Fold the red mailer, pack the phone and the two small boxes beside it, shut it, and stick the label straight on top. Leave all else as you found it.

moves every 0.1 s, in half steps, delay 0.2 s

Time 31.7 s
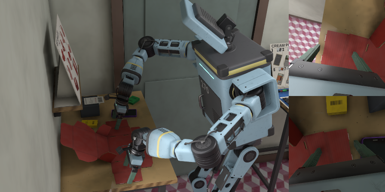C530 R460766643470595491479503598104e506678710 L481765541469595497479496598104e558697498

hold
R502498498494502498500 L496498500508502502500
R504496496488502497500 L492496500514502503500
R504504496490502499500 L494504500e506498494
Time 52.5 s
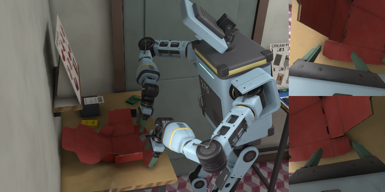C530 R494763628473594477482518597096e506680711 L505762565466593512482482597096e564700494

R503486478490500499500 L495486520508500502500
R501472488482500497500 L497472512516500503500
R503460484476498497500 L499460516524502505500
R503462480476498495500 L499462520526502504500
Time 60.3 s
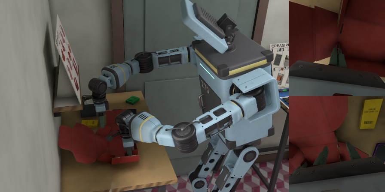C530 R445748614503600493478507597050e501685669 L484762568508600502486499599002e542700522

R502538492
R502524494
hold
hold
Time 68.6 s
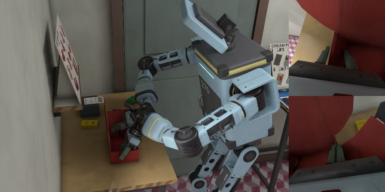C530 R457757614413547486484501599003e506702694 L471760566444579475482518597047e545702518

L500510498498500498500
L498512508508500500500
L498512508518498501500
L498510508522498501500
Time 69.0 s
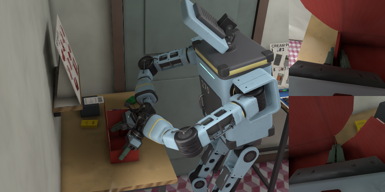C530 R457757615413547486485500599003e506702694 L471761564442576470482524595019e545702518

L500510506522498501500
L500508506522498503500
L500508506518496503500e513504485
L500508504504500500500e500498500
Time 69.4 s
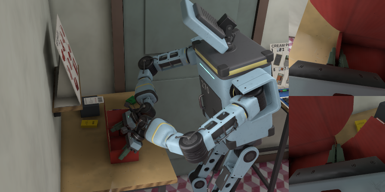C530 R457757615413547486485500599003e506702694 L471761565439578487483503598009e550704511

L500510502492502496500
L500510502492502496500
hold
hold
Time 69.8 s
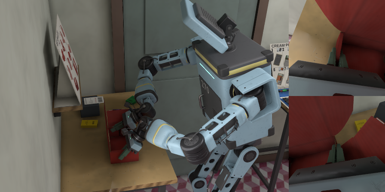C530 R457757615413547486485500599003e506702694 L471761565439578488481500598008e550704511

R502510498500498504504 L500518500496500496504
L500524500
L500532500494500496500
L500540500
L500546500494500496504
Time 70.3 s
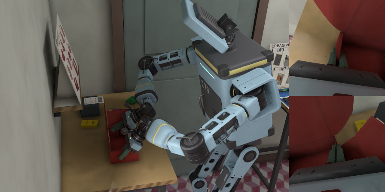C530 R457757615413547486485500599002e506702694 L471761565439578488482501598009e550704511

L502550500494498494504
L502546500
L502536500492500494526
hold
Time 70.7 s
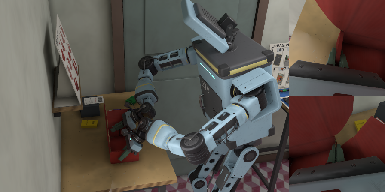C530 R457757615412546486485501599002e506702694 L471763565438578487482501598010e550705512

hold
hold
L498524502496498504500
L498526500492498504500
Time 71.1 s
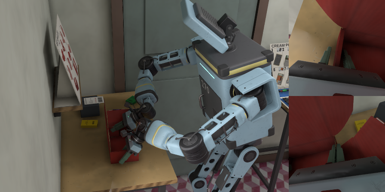C530 R457757615412546486485501599002e506702694 L471765565442580486482504598036e549705513

R500510498500498502522 L498526496486498503500
L500528494484498501500
R504508498 L498530494484498503500
R528496504 L498530496488498505500
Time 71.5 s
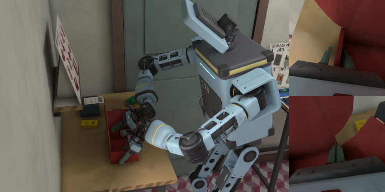C530 R457757615412546486485501599002e506702694 L471765564442580484482507598036e549705514

R555482509 L498530498494498504494
R563468512500500502500e501494516 L498524502502498506500
R555460517502500494500e497480520 L496518506511498509500e508510494
R532460528504500474500e498458538 L497512510515498509500
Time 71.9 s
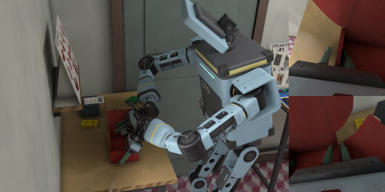C530 R464755615413547485484501599024e507703696 L472765564444580479483514598030e547705515

R508458542505500454497e499436558 L497506510515498509495
R489460549507498442500e504422562 L496506508510498507500
R481468549506496436500e505428554 L498508504504498506495
R475466546504498438500e506436540
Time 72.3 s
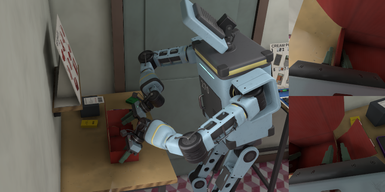C530 R472746621422561486483501599021e506694704 L471764565441580486482504598025e549704512

R477470543504498438500 L500510500500498502495
R478468541505498442500
R482474537505496446500 L500510502500500500495
R489484525502498462500
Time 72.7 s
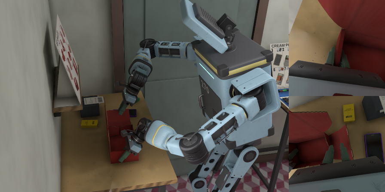C530 R467739631457590488482504598021e507681713 L471764565440579488482501598015e550705512

R495494510501498480500 L500510502500500502497
hold
R500502500 L500510500
L500510500498498502497
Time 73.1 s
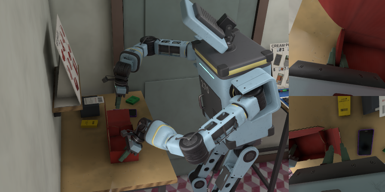C530 R464734637484598489481507598021e507677712 L471764565440579488482501598009e550705512

hold
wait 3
R498504502
R498506502
hold
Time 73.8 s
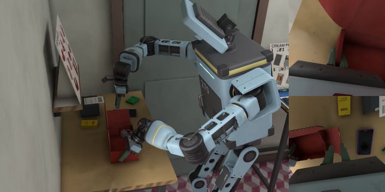C530 R464734637484598490481507598021e507677712 L471764565440579488482501598009e550705512

hold
hold
R494518540491500483500
R493540577482500467500
R494566566484500471500
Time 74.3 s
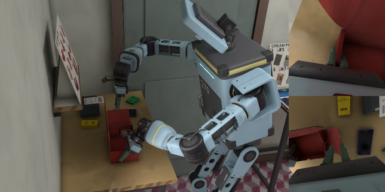C530 R464735637484598490481507598021e507677712 L471764565440579488482501598009e550705512

R497584524489498483500e506534504 L500510500498500502500
R502598494e497536484
R503594480
R508558459
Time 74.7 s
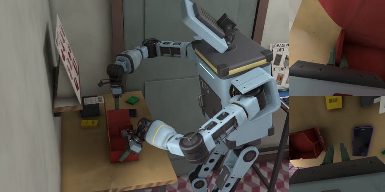C530 R463747648503598480483520596021e510684718 L471764566440579488482501598009e550705512

R509512441
R510480429
R510468431
R508460439490500499500
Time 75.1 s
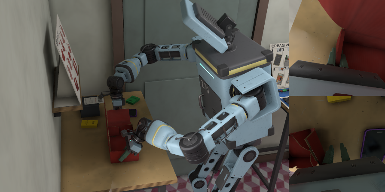C530 R464759640504598479483521596021e508690712 L471764566440579488482501598009e550705512

R507454448480500495506
R507454451478500495500e498490500
R507460449480500497507
R507490449484500497500
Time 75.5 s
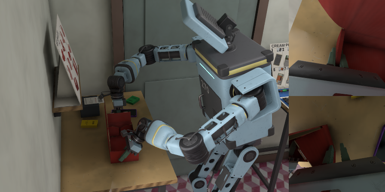C530 R467751627505596473483528595025e506689707 L471764566440579488482501598009e550705512

R505522456490500499503
R500538468501504512500
R495532480512506525506
R491526488522508537500
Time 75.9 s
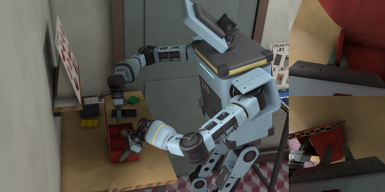C530 R468748617507592462484539591035e505690704 L471764566440579488481501598009e550705512

R488520495529510542503
R484518499531508546500
R482520501533506546500e487490457
R482524505533502546500e487496451
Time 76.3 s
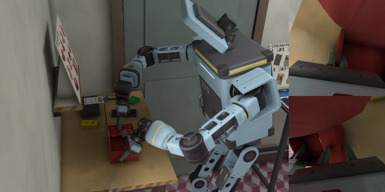C530 R467753614482595475482522596044e504688700 L471764566440579488481501598009e550705512

R482526505533500546503
R484528507529498542500
R488528509526498535493
R493524510521498521500
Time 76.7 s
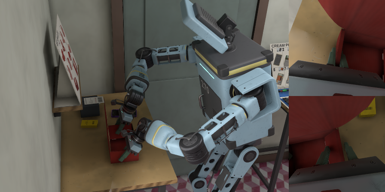C530 R464757614454588494481497598047e501688690 L471764566440579488481501598009e549705512

R494516508517498509460
R496508508510500501460
R498510506504502498500
R502512496494502496500
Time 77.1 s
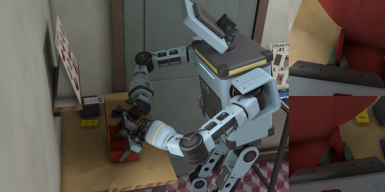C530 R462761616435576507482477596031e501691684 L471764565440579488481501598009e550705512

R502512496484502495500
R502512496480502493500e506506526
R502512498480504493500e506506526
R502510498480504495500e508508526
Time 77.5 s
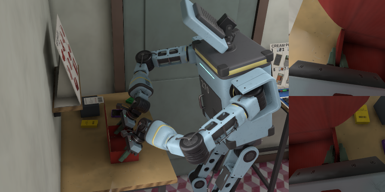C530 R462761617437577499481486597014e502691689 L471764565440579488481501598009e550705512

R500508500484504495500
R500510502498502498500
R500512504510500499500
R500512502510500499500
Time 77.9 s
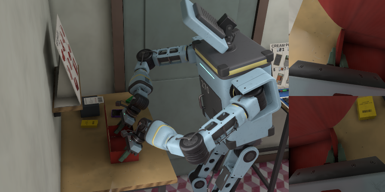C530 R462761616439578487482503598009e504692696 L471764565440579488481501598009e550705512

hold
hold
R500518504508502500504
R500526504
R500534504508502500500
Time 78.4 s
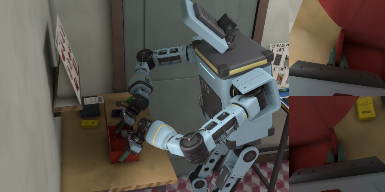C530 R462761616439578489482500598008e503692695 L471764565440579488481501598009e550705512

R500540504508502500500
R500546504510502497504
R500550504
R500544504512502497504
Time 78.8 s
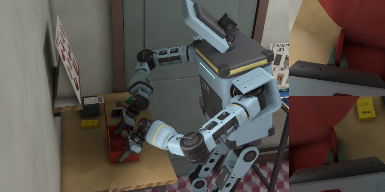C530 R462762616438578489481499598010e504692694 L471764565440579488481501598009e550705512

R500538504512502497526
hold
hold
hold
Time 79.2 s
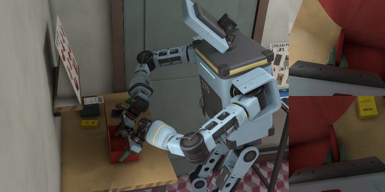C530 R462765616440579491481497598024e503694693 L471764565440579488481501598009e550705512

hold
R496528502506502508500
R496528506513502509500
R496530506517502509500e498510472
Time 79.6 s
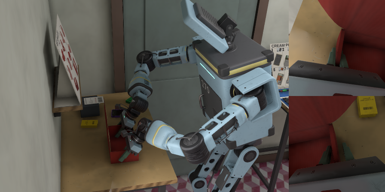C530 R463765616441581492481496598036e503693693 L471764565440579488481501598009e550705512

R496532506515502509500e498512472 L498510502498500502527
R496532504
R496532502504502508500
hold
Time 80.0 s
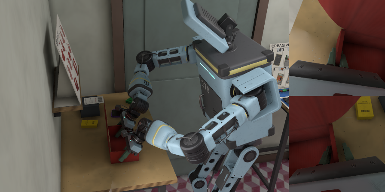C530 R462765618440580499481487597036e502692689 L471764565440579488481501598012e550705512

R496528500500502508500 L498504504500500500500
R498512496490502505500 L502476506504500494500
R498488494480504499500 L504440506505502484524
R500454494481504491500 L508408498506500470500
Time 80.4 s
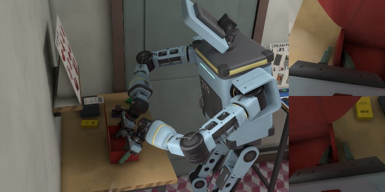C530 R462765618440580499481486597036e502692689 L471764565441580488481502598036e549705512

R504422498489502479524e497448524 L525400490508500457500
R515412509498502466500e495434518 L553410477509500451500
R527418520506502458500e497440518 L568426466509500451500
R538432534508500457500e502454526 L549460475506500468500
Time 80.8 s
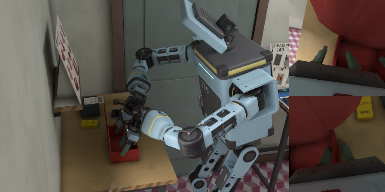C530 R463756617448585491482499598043e502687695 L474748565458590492482501598060e547695510

R542444540506500464500e506464532 L518488493
R534466534502500474500 L504504502
R517484519501500486500
hold
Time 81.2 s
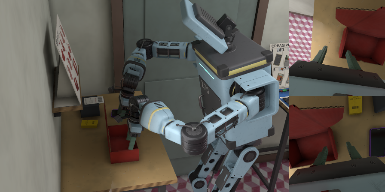C530 R470740623473596496483500598060e502676701 L484737560479598496483500598060e548688506

R502502500
L500504500
hold
hold
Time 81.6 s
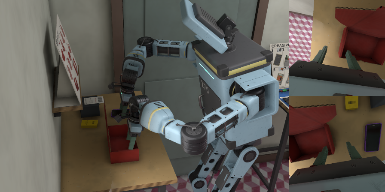C530 R472738626479598496483500598060e503675703 L484737561479598496483500598060e548688506

hold
hold
L500506500
hold
hold
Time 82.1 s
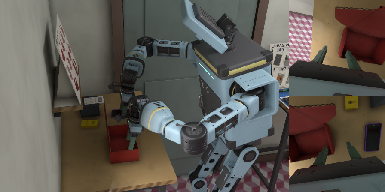C530 R472738626479598496483500598060e503675703 L484737561479598496483500598060e548688506

hold
L502502500
R502502500500498498500 L504502500500498500500 B501502498
L506502500 B502504496
R502502498500498500500 L508502500500498500500 B503505493
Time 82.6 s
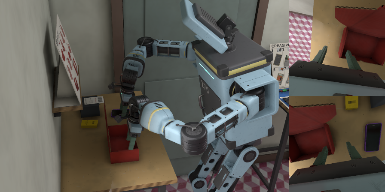C530 R472738626479598496483500598060e503675703 L484738561479598496483500598060e548689506

R502502498500496500500 L510502499500496498500 B504507491
R504502500500496500500 L514502501500494498500 B505509489
R504500500500496500500 L516502501500494500500 B505510488
R506500497502494500500 L518502500500494500500 B506511486
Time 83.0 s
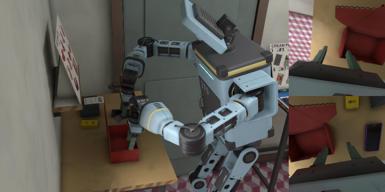C530 R472738626480598496482500598060e504675702 L484738561479598496482500598060e545689504

R506500499500494500500 L520502502500494500500e503496494 B507513485
R504502500500494500500 L521502504500494500500 B508514484
R504502500500494500500 L520502502500494500500 B508514483
R506502499500492500500 L520502501502494500500 B508514483
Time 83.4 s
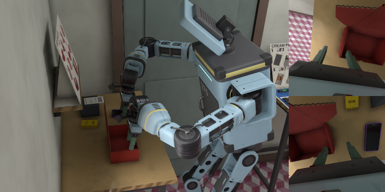C530 R472738626479598496482500598060e506675701 L484738561479598496482500598060e540689500

R506502501500492500500 L521500503500494500500 B508514483
R506500501500494498500 L521500503500492498500 B507513483
R506500501500494498500 L521500503500494498500 B507513484
R504502501500494500500 L519500505500494500500 B507513485
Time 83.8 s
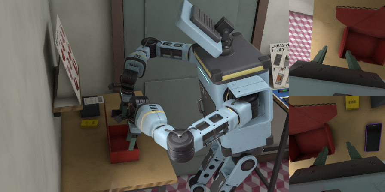C530 R472738626479598496482500598060e509675700 L484738560479598496482500598060e533689496

R504502499500494500500 L517500503500494500500 B507512486
R504500499500494500500 L516502501500494500500 B506510487
R504500499500496500500 L515500503500496500500 B505509489
R504500501500496500500 L511500504500498500500 B504508491
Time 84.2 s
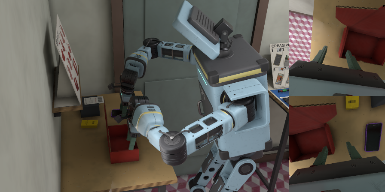C530 R472738626479598496482500598060e512676699 L484738561479598496482500598060e527690493

L509500502500498500500 B503506493
R502500500500498500500 L506502501500498500500 B502504495
L504500501 B501502497
L502500501
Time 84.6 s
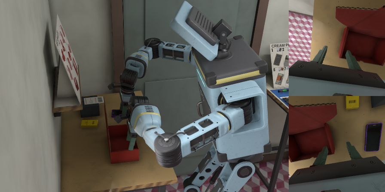C530 R472738626480598496482500598060e513676699 L484738561479598496482500598060e522690491

hold
hold
hold
R499508552500504494536 L489494490506524509495
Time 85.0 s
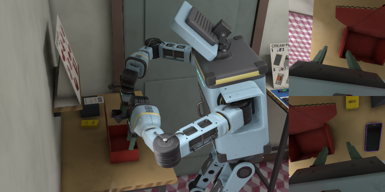C530 R472738626480598496482500598060e514676699 L484738561479598496482500598060e522690491

R500516607502510485500 L481488480514548515500
R502520631501512481500 L478484477517558518495
R501522628502510483500e551500561 L478484479515558519500
R500528622502510483500 L476486477516556521495
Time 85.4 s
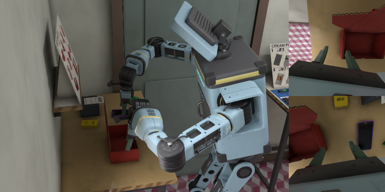C530 R471740637484599498486500599077e518676705 L482737559474596505500495600055e525690485

R500536614502510485500 L474484478518558520500
R501560595501508487500 L472484480517558518495
R502574572502506491500 L470484481517558518500
R500554539 L471484483516558521495
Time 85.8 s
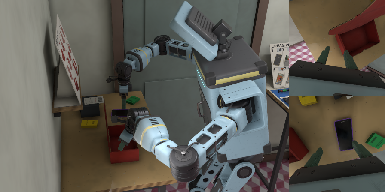C530 R471747666497600499494500600096e528678717 L476733553467589532547486587041e535690473

L469482485516558521500
R500500498 L468480488516558521500
L468484488516558521500
L468484489515556519500
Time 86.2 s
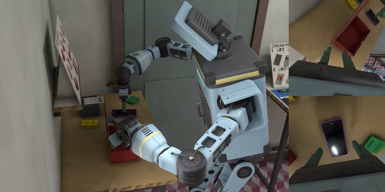C530 R471756673500600500496500600096e530682719 L469729550473580554581487558036e541691468

L473484492515548517500e479508522
L483490496509532512500
L491494498504518507500
hold
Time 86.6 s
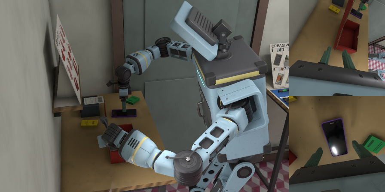C530 R471756673500600500496500600096e530682719 L464726548486571569596494526036e538693471

L500500500
hold
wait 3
R500496500 L500498500
hold
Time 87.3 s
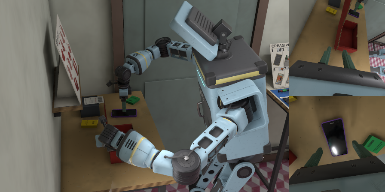C530 R471756673500600500496500600096e530682718 L463725547489569571598496518036e537694473

hold
hold
R498534500500500500503
R496564499e489520488
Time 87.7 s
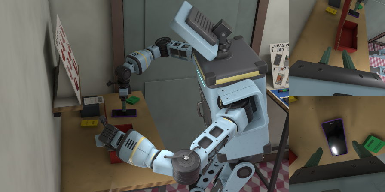C530 R471755672500600500496500600096e530682719 L463725547489569571598496518036e537694472

R498566499
R498546500
R500524500
hold
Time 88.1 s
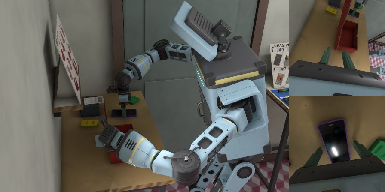C530 R470767672500600500496500600099e529685717 L463725547489569571598496518036e537694472

L500500500
R500500500500502500495
hold
R500500502500500500495
